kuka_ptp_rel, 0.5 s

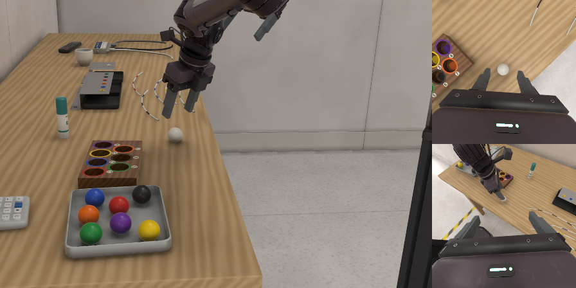R joints 15 51 -42 111 -46 -8 -145, 417 -61 242, 22 71 -67, 96 -26 4, 110. L joints 17 35 -52 89 -33 -50 -107, 467 137 83, 35 -8 -93, -22 -97 0, 60. Torso joints 945. Camera -193 1139 462, 45 -82 -36, -87 -50 3

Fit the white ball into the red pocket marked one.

L: PTP_REL {A1 1.96, A2 -3.49, A3 -4.97, A4 -10.30, A5 7.66, A6 5.37, A7 -4.56}
